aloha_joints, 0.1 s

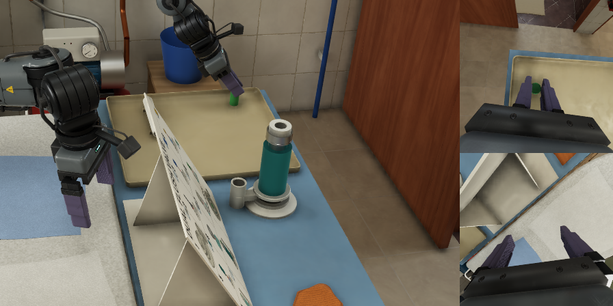R joints 15 -2 -35 91 58 -103 136, 463 -61 240, 6 13 -99, 37 -92 -10, 94. L joints -26 59 -27 72 7 -20 -83, 260 660 53, 44 40 -81, 68 -73 0, 21. Torso joints 687. Base. Camera 1155 -758 1030, -44 69 -58, 81 58 8
[-0.452, 1.023, -0.466, 1.252, 0.122, -0.354, -1.451, 0.23, 0.256, -0.027, -0.603, 1.595, 1.018, -1.805, 2.376, 1.00, 0.687, 0.000, 0.000, 0.000]

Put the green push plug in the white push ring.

[-0.467, 1.040, -0.459, 1.274, 0.119, -0.364, -1.439, 0.02, 0.256, -0.028, -0.604, 1.595, 1.018, -1.805, 2.376, 1.00, 0.687, 0.000, 0.000, 0.000]
